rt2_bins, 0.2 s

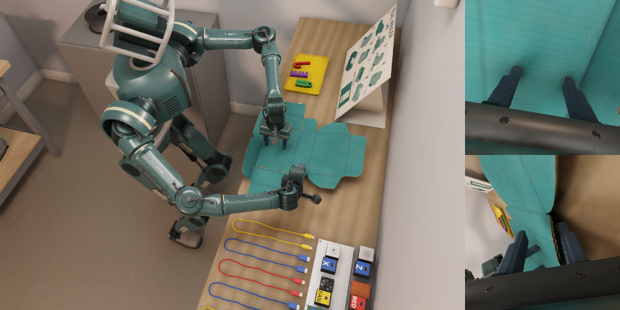R 592 -76 37, 3 84 -54, 0 -54 -84, 43. L 469 35 15, 0 0 -100, -100 -1 0, 59. Base. Camera 702 -816 1198, -26 52 -81, 94 33 -9

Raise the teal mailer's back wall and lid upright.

0 128 128 128 128 128 128 158 128 128 128 128 128 128 117 128 128 128
